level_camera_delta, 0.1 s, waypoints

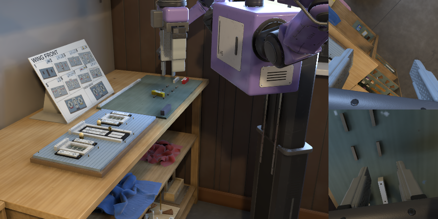R 19 524 1826, 0 100 0, -93 0 36, 44. L 17 204 817, 0 100 0, 24 0 -97, 94. Base. Camera 600, 0 37 93, 100 1 0

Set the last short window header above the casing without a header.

R535500558501501500500 L500500499 B500500500
